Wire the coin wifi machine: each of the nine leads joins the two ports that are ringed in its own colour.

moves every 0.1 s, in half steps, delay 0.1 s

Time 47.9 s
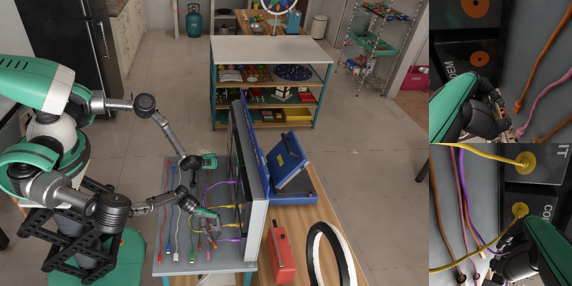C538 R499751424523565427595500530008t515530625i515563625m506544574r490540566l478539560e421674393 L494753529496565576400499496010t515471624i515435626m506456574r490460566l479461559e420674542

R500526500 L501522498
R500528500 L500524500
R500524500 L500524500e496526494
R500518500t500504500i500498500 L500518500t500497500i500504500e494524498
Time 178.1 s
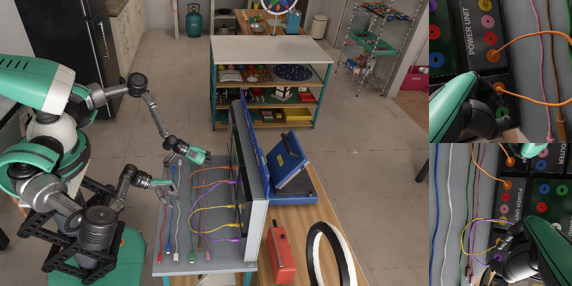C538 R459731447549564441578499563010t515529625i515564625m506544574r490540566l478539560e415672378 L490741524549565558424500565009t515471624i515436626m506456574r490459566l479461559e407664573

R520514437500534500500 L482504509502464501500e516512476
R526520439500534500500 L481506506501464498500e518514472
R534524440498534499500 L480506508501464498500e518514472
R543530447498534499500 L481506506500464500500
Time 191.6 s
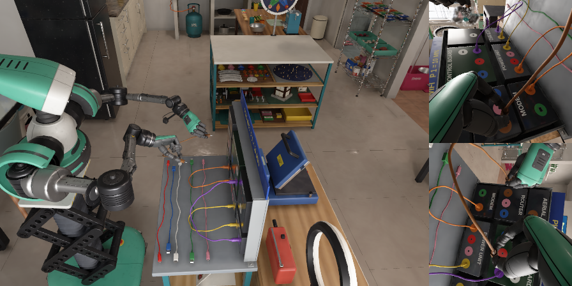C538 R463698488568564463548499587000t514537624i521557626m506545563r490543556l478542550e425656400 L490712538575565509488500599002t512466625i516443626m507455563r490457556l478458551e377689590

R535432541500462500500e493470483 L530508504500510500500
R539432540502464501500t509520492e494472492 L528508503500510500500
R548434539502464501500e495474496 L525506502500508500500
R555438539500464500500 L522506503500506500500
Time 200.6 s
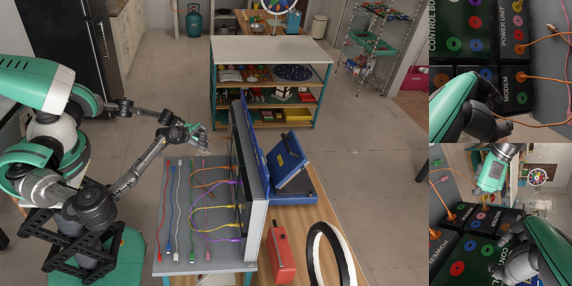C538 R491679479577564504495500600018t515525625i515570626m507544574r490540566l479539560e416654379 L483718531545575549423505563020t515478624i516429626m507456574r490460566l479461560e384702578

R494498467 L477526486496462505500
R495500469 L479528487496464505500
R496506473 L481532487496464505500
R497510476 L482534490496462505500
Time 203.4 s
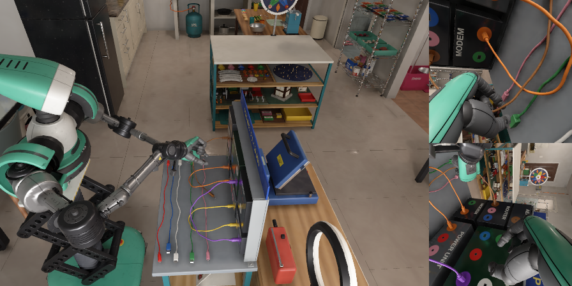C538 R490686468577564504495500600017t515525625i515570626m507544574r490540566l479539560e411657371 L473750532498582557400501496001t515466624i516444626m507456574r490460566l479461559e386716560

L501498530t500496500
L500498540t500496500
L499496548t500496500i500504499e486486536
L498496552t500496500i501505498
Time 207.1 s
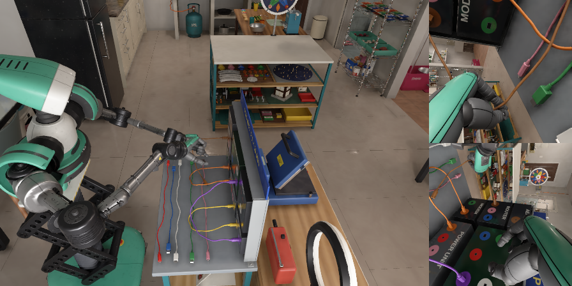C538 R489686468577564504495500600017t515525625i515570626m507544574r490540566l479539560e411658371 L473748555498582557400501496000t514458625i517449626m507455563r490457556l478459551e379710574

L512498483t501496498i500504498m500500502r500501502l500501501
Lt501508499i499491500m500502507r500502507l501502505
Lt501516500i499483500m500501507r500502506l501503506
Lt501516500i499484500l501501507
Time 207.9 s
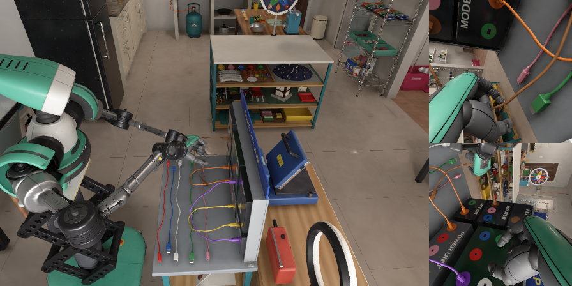C538 R490686468577564504495500600017t515525625i515570626m507544574r490540566l479539560e411658371 L475748553498582557400501496017t515475624i515431625m507457571r490459566l478461561e380711572

Lm499500502r500500501
Lm500500502r500500499l500500499
L499494496m500500502
L501488492
L500472481r500500499l501500499
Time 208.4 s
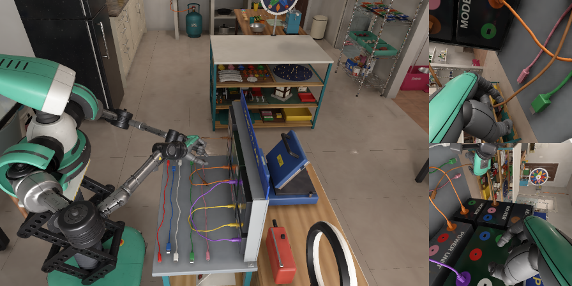C538 R490686468577564504495500600017t515525625i515570626m507544574r490540566l479539560e411658371 L475748553498582557400501496017t515476624i515430625m506457574r490460567l478461561e381711572

L500460475500502500500
L497458478503508499500t500495499i500505499m500500499r500500499l500500498
L494460485505516497500t500499500i500501500m500499500l500500499
L491462489507520498500t500497499i500504499
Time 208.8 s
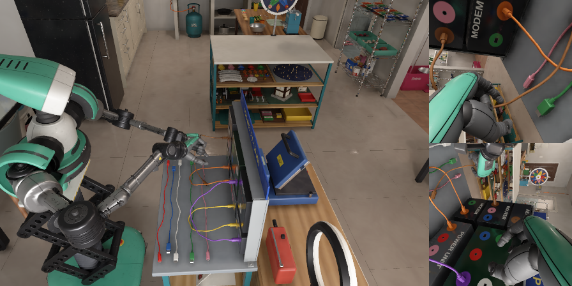C538 R490686468577564504495500600017t515525625i515570626m507544574r490540566l479539560e411658371 L475740548501581558400502500014t515474624i515432625m506457574r490460566l479461559e382710572

L490462491506522500500t500501500i500499500
L490464497506522500500l500501501
L489464503506522500500t500502501r500500501e484472535
L485464506507524498500
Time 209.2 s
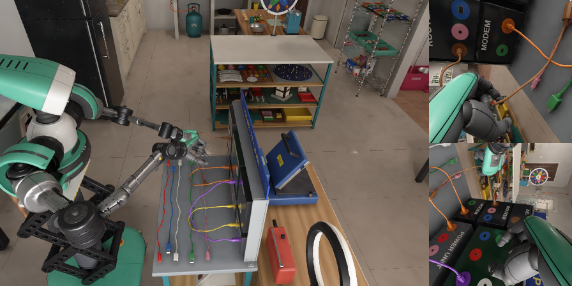C538 R490686468577564504495500600017t515525625i515570626m507544574r490540566l479539560e411658371 L473732547511578561401502516015t515474624i515432625m506456574r490460566l479461560e380706578

L485464508505524497500l501500500
L484466510504524499500
L486464512506524500500
L485466514507524498500
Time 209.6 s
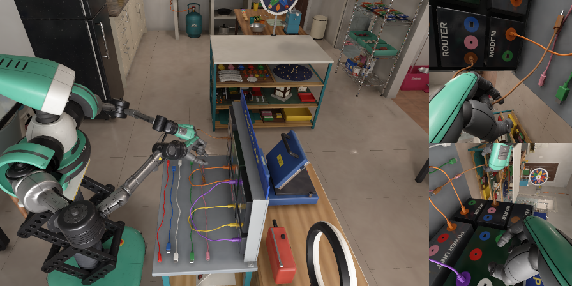C538 R489686468577564504495500600017t515525625i515570626m507544574r490540566l479539560e411657371 L470724549524575561406502533016t515475625i515432625m506456574r490460567l479461560e374699585

L482464515507524498500
L479458518507526498500
L479456520507526498500
L485470514504516499500
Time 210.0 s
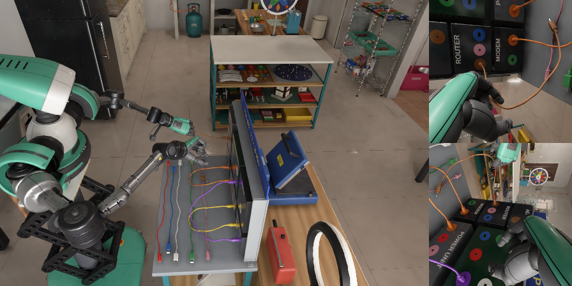C538 R490686468577564504495500600017t515525625i515570626m507544574r490540566l479539560e411657371 L467716552536571560414501550016t515475625i515431625m506456574r490460567l479461560e366688594

L494488506
hold
L502498501500500500500
L500498500
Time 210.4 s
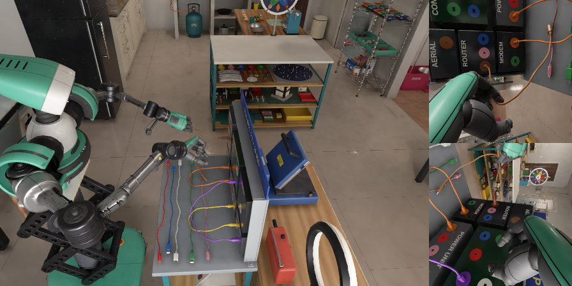C538 R490686468577564504495500600017t515525625i515570626m507544574r490540566l479539560e411657371 L466714553539571559416501555017t515475625i515431625m506456574r490460567l479461560e365685595

R498508512499504502500t500502500i500498500 Li499501501
R498526533501512504500t500505499i501493499m500500499l500500499
R497546554504520508500t500502500i500496500m499500500l500499500 Li499502500
R498558571505526510500t500502499i500497499
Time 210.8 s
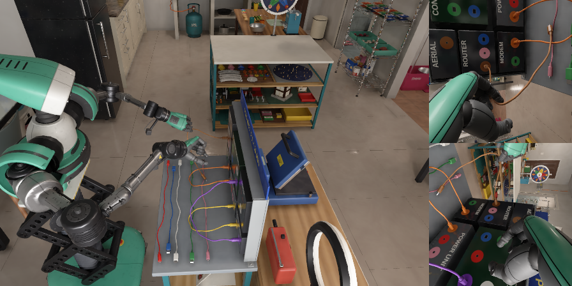C538 R489689472575566500501499600013t515528624i515566626m507544574r490540566l479539559e415659376 L466713553539571559416501555017t515475625i515431626m506456574r490460567l479461560e365685595

R498564577506530513500t500506499i500494498m500500499r500500499l500500499e543526575
R497564579506534515500t500499500i500499500m500500501r499500500l500501500
R496562577506534515500t500503499i500496499m500500499
R497562573506534515500t500506498i501493498m500500497r500500498l500501498
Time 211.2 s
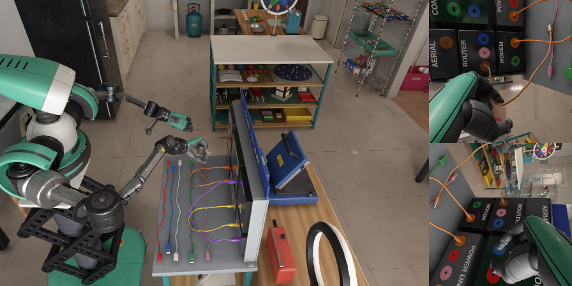C538 R489703488566574487524496597009t515530624i515563625m506544574r490540565l479539559e423666394 L466713553539571559416501555016t515475625i514432626m506456574r490460567l479461560e365685595

R499564569506534513500t500500501i500503501m500500501r500500501l500500501 Li500502500
R500568565508534513500t500499501i500501501m500500501r501500500l500499500 Li501502499
R499572561508536515500t500496502i499507502m500500502r500500501l500500501
R499576554506536515500m500500501l501500500e499534592
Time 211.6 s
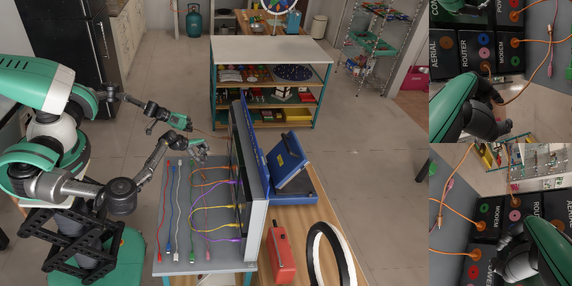C538 R488718502553581476548495588007t515531624i516562625m506544573r490540566l478539559e426675414 L466713553539571559416501555016t515475625i515433625m506456574r490460567l479461560e365685595

R498582550506534513500i499503500e492534590
R501586542506532513500 Li499500500
R501582534505528512500
R501578523505524510500
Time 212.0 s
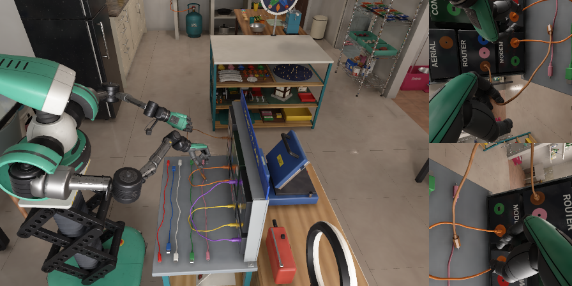C538 R488735512537587468568498573010t515530625i515565625m506544574r490540566l479539559e422682432 L466713553539571559416501555016t515475625i515433625m506456574r490460567l479461560e365685595

R499564515504518508500
R500552506503512505500
R499534502 Li500500501
R500516500
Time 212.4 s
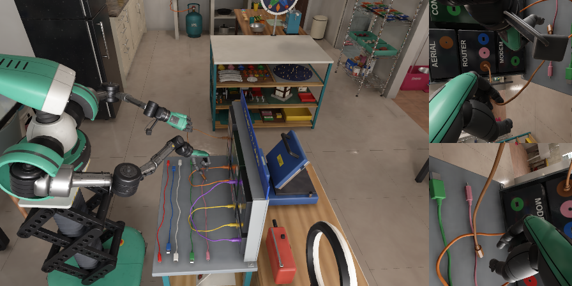C538 R487748514528590466576500565010t515530625i515565625m506544574r490540566l479539559e418687440 L466713553539571559416501555016t515475625i515432625m506456574r490460567l479461560e365685595

hold
Li500501499
hold
R499504502
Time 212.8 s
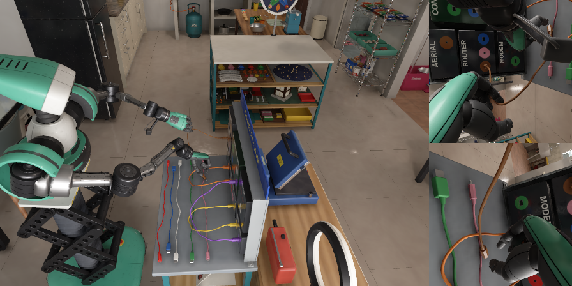C538 R487749514529590466576500565010t515530625i515565625m506544574r490540566l479539559e418687440 L466713553539571559416501555016t515475625i515432626m506456574r490460567l479461560e365685595

R497510501502502501500
R494518504
R494522506502502501500
R494520506
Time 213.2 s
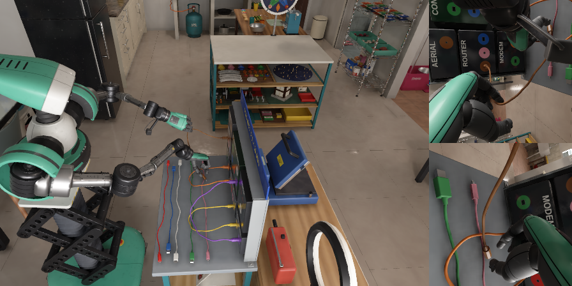C538 R487752515528590467577500564010t515530625i515565625m506544574r490540566l479539559e417689441 L466713553539571559416501555016t515475625i515432625m506456574r490460567l479461560e365685595

R496516505i500499500
R497512503t500506500i501495500
R497508503
Rt500506500i501495500
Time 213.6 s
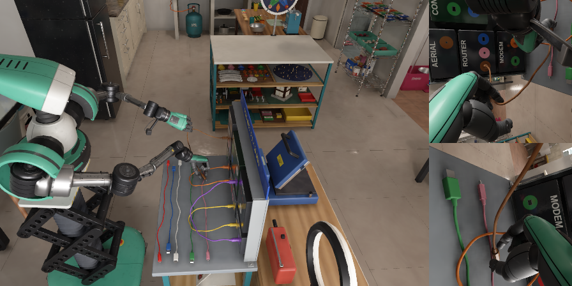C538 R486756516528590467577500564006t515532625i516563626m506544574r490540566l479539559e416690443 L466713553539571559416501555016t515475625i515432625m506456574r490460567l479461560e365685595

Rt500506500i500495500
Rt500503499i500497499
Rt500509497i501491497m500500498r500501499l500500499
Rt501515495i502485495m500500497r500500497l500500497
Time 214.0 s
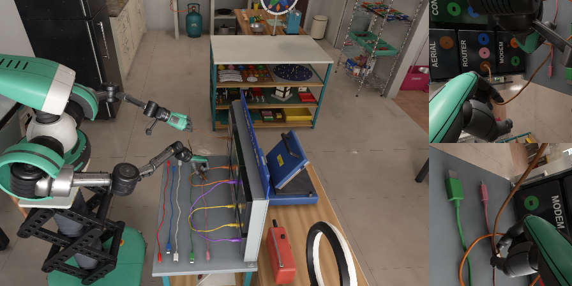C538 R486756516528590467577500564002t515535625i516560626m506544574r490540566l479539559e416690443 L466713553539571559416501555016t515475625i515432625m506456574r490460567l479461560e365685595

Rt501516495i502485495m500500497
Rm500500497r500500497
Rm500500497r500500497l501501498
Rm500500497l501501498
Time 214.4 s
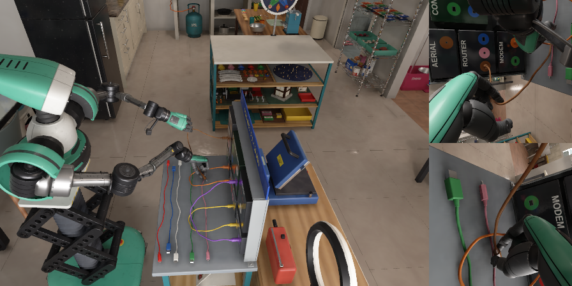C538 R486756516528590467577500564001t515536625i516559626m506544570r490540561l479540555e416690443 L466713553539571559416501555016t515475625i515432625m506456574r490460567l479461560e365685595

R500500500m500500497r500500497l501501498
Rm500500497l500500498 Li500500501
Rm500500497r500501497l500500498 L502500501495500503500t500505500i500493501
L504502499489500507500t500511500i500486500
Rm500500497l500501498 L506504500481500513500t500516500i500483499
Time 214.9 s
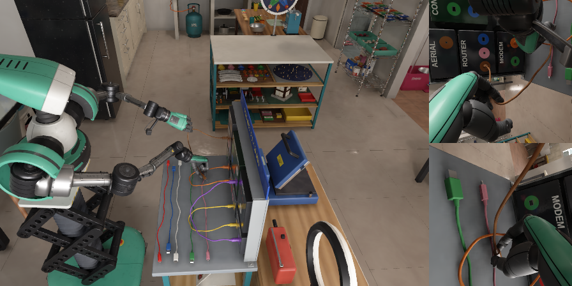C538 R486756516528590467577500564001t515536625i516559626m506544566r490540558l479540553e416690443 L466714553538573557416501555020t515477625i515428626m506456574r490460567l479461560e365685595

L509506499474502517500t500516500i500485499
Rm500501498r500501499 L513508500468502519500
L513508500468500521500
L511510499468500521500i500499500
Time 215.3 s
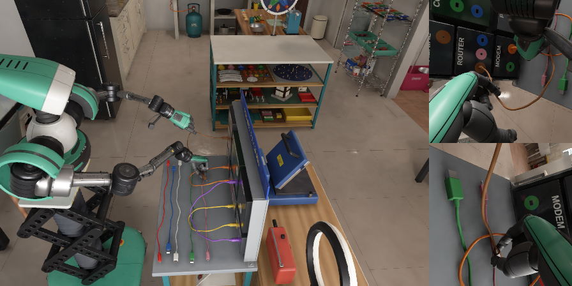C538 R486756516528590467577500564001t515536625i516559626m507545564r490541557l478541551e416690443 L468716553528586542417501555046t515494625i515411625m506456574r490460567l479461560e367685595

Rm500500499r499501499 L510508501468500521500
L512510502468500521500
L512510502468500521500
L513510500468500521500
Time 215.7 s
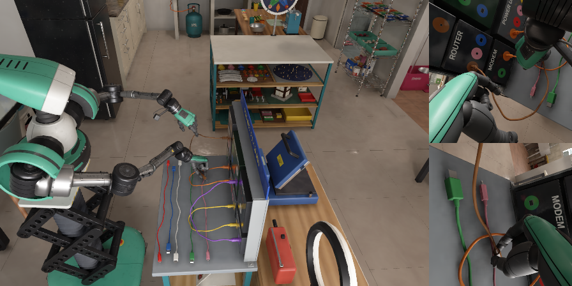C538 R486756516528590467577500564002t515536625i516559626m507545563r490542556l478541551e416690443 L470719552514597520417501555047t515496625i515410625m506456574r490460567l479461560e370688593

L511512499468500521500
L508502501475502517500
L504486501
L502468501497500501500
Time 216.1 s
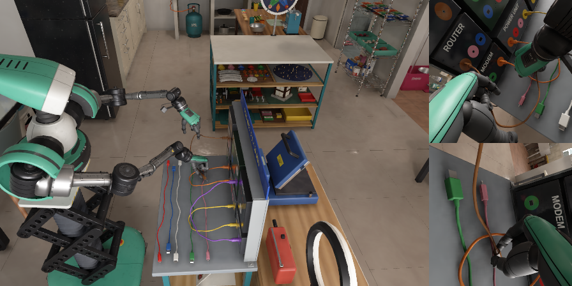C538 R486756516528590467577500564002t515536625i516559626m507545563r490542556l478541551e416690443 L471720551500600500417500556047t515496625i515410625m506456574r490460567l479461560e374690590

L501456503
L504446508
L508442513
L508454513
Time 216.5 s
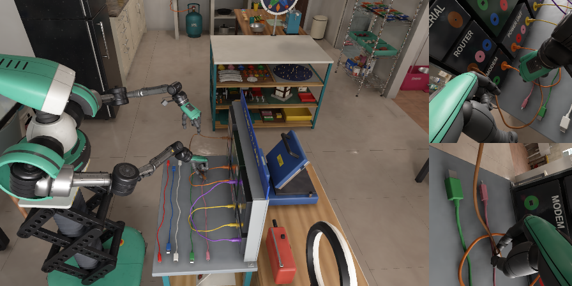C538 R486756516528590467577500564002t515536625i516559626m507545563r490542556l478541551e416690443 L472710553501600500417501555047t515496625i515410625m506456574r490460567l479461560e377687590

L504478506
hold
hold
hold
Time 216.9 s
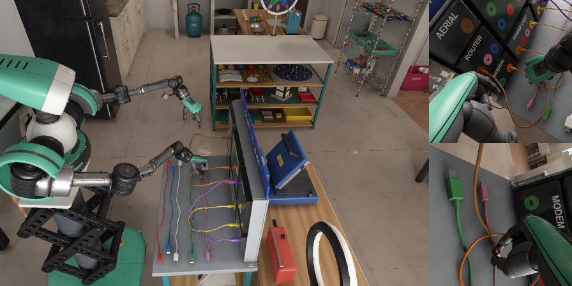C538 R486756516528590467577500564002t515536625i516559626m507545563r490542556l478541551e416690443 L473706554500600500417501555047t515496625i515410625m506456574r490460567l479461560e378687590

R500480500t502518494i503483494r500501500 L497502497508502494500t500496500i500507500
R500458500499496497500e516478482 L496506494514502488500t500490500i500512500
R497434501498486493500 L494508494520504485500t500489500i500513500
R498418499497478491500 L494508494522504484500t500490500i500512500
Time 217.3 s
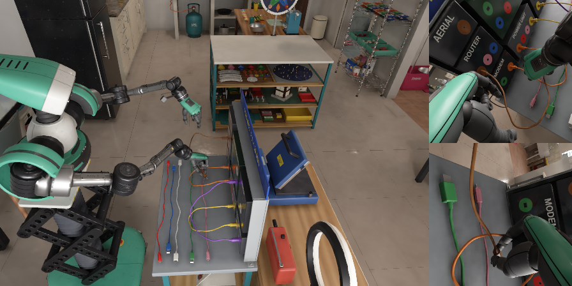C538 R486748517531589467574498567001t515536625i516559626m507545563r490543556l478541551e419687439 L473707553507599509418501557034t515488625i515421625m506456574r490460567l479461560e376686591

R500408500495472490500 L494510492523506482500t500491500i500511500
R500404500494468487500 L494510494523506482500t500491500i500505500
R500406500492468487500e520454458 L494510494523504482500t500496500
R502410501494468487500e517452461 L496510494523504482500t500497499i500506499r500500499l500500499
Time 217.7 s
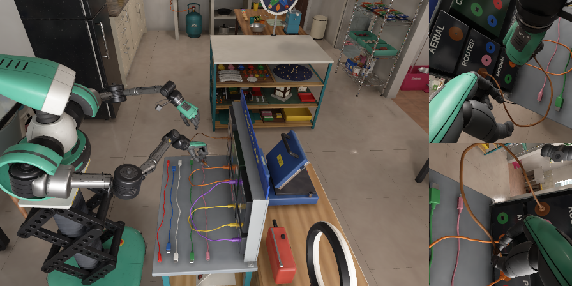C538 R486728517546584472557495582001t515536625i516559626m507545563r490543556l478541551e424678429 L472709553521595525420502560020t515478625i515430625m506456574r490460567l479461560e372685593

R504414501494466487500e514456464 L496510494523504482500t500499500i500502500
R503414503494466487500e511458468 L496510494523504482500t500497500i500502500
R503414503494468485500e508458469 L494510494523506482500t501491498i501506498m500500498r500500498l500499499
R506414502494468485500 L493510496523506482500t500499500i500501500m500501500r500500501l500500501
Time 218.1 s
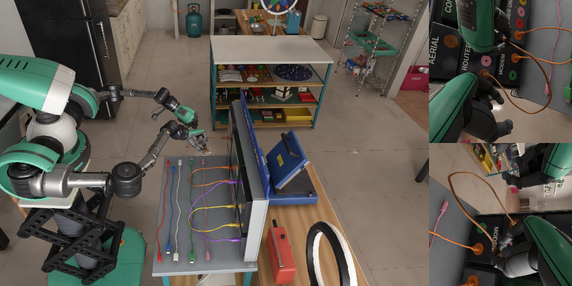C538 R487710518560578482535495593001t515536625i516559626m507545563r490543556l478541551e426669422 L472711552534586539422502563014t515474624i516434625m506456574r490460565l479461559e368685594

R508414502494466487500 L495510496523504482500t500501500i500498500m500500501r500500501l500500501
R510410503494466487500 L496512494523504482500i499496501
R518414504494468487500 L496514494523506482500
R531424502494472487500 L497514497523506482500
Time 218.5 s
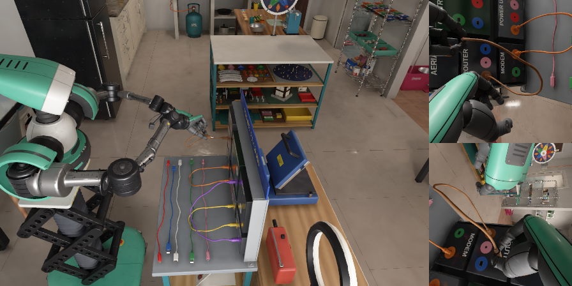C538 R490691519571570494511497599001t515536625i516559626m507545563r490543556l478541551e427661418 L471713551546573551425501566016t515475624i515432625m506456574r490460566l479461560e365685595

R546454502495476490500 L499516497517504487500
R556482502496480492500 L503520497511502491500
R554500501 L511522497
R544504502e498500525 L515522499
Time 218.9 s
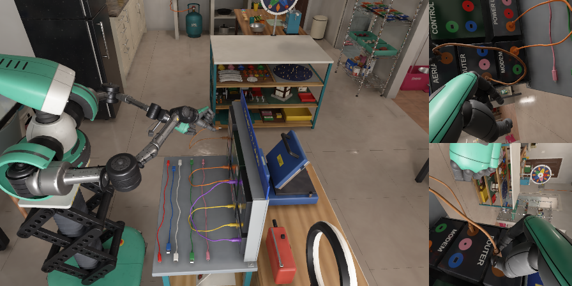C538 R501685520575567502497500600001t515536625i516559626m507545563r490543556l478541551e427659421 L472717551552564556426501568016t515475624i515432625m506456575r490460566l479461560e365688594

R523504501e499498515 L510512501
R506500500501500498500e499500502
Re501502498
hold
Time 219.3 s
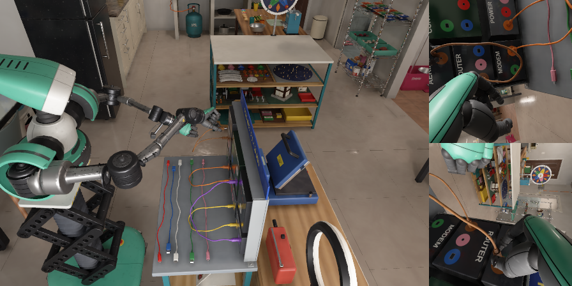C538 R504685520575566502497500600001t515536625i516559626m507545563r490543556l478541551e427659423 L474718551552564556426501567016t515475624i515432625m506456575r490460566l479461560e365689594

L501500498
hold
R506500500501500504500 L500500500
R515502501499500508500
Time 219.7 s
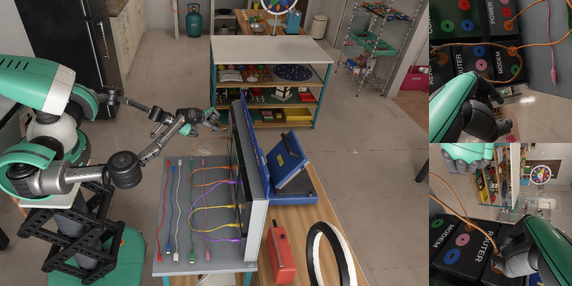C538 R504685520574567502497500600001t515536625i516559626m507545563r490543556l478541551e427659424 L474718551552565556426501567016t515475624i515432625m506456575r490460566l479461560e366689593

R516502501499500508500
R513500500
R511498499
R509498499
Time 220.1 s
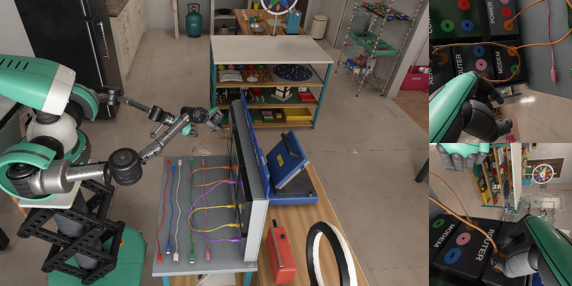C538 R507686520572570502497500600001t515536625i516559626m507545563r490543556l478541551e426659427 L474718551552565556426501567016t515475624i515432625m506456575r490460566l479461560e366689594

R508498501
R508500501
R508500501
R509500499e499490508
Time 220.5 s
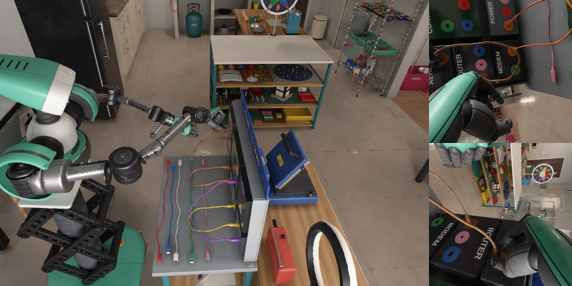C538 R509686520572570502497500600001t515536625i516559626m507545563r490543556l478541551e426660429 L474718551552565556426501567016t515475624i515432625m506456575r490460566l479461560e366689594

R507498498
hold
R505502497500502500500
hold
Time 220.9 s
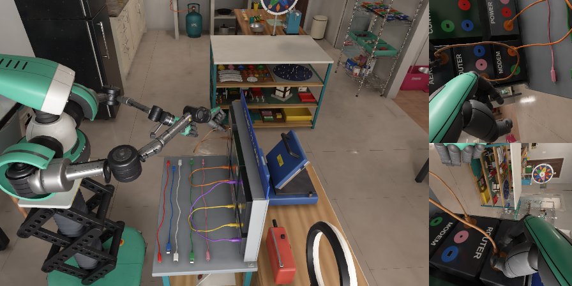C538 R509686520572570502497500600001t516536625i516559626m507545563r490543556l478541551e426658430 L473718551552564556426501567016t515475624i515432625m506456575r490460566l479461560e365689593

hold
hold
R508498496t502526489i504475489m500500501
R510498495t503532485i506469485
